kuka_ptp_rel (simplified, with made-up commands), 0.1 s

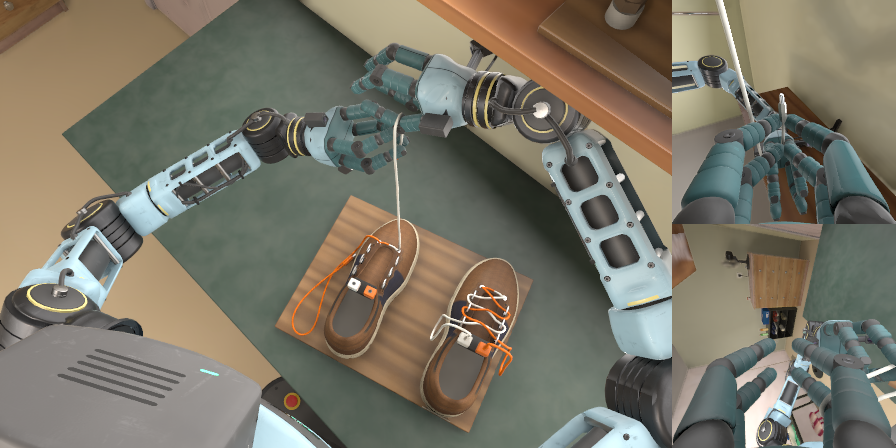R joints 92 33 -75 86 -45 53 -46, 514 58 479, 0 93 -38, 0 -38 -93, 16, tips 19 -16 131, 19 16 131, -19 16 131, -19 -16 131. L joints 31 35 -38 96 -22 45 -8, 511 25 388, 17 -91 39, 98 18 -2, 0, tips 19 7 132, 19 -9 132, -19 -6 132, -19 6 131. Torso joints 780. Base. Camera 149 -127 1025, 31 23 -92, 48 -88 -6

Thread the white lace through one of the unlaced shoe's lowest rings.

R: PTP_REL {A1 -0.39, A2 0.18, A3 0.30, A4 0.10, A5 0.15, A6 0.25, A7 -0.97}
R: GRIP(13.7)
R: SET_thumb({thumb_x 0.0, thumb_y 2.5, thumb_z 0.0})
R: SET_index({index_x 0.0, index_y -2.8, index_z 0.3})
R: SET_middle({middle_x 0.0, middle_y -2.3, middle_z 0.0})
R: SET_ring({ring_x 0.0, ring_y 2.6, ring_z 0.0})
L: PTP_REL {A1 0.35, A2 0.65, A3 -0.42, A4 0.32, A5 -0.23, A6 -0.22, A7 0.78}
L: GRIP(0.5)
